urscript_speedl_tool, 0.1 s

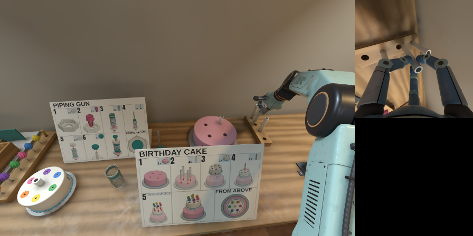R 463 491 610, 4 88 47, 56 -41 72, 13, tips 0 -13 146, 13 7 146, -14 8 146. Base. Head -6 42. Camera 1445, 0 67 74, 100 0 0

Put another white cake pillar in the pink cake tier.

speedl(in_tool([0.173, -0.060, -0.103, 0.05, 0.01, -0.07]), a=5)
rq_move(254)
set_thumb([0.000, 0.000, 0.000])
set_index([0.000, 0.000, 0.000])
set_middle([0.000, 0.000, 0.000])
set_base([0.000, 0.000, 0.00])
set_head([0.00, 0.00])
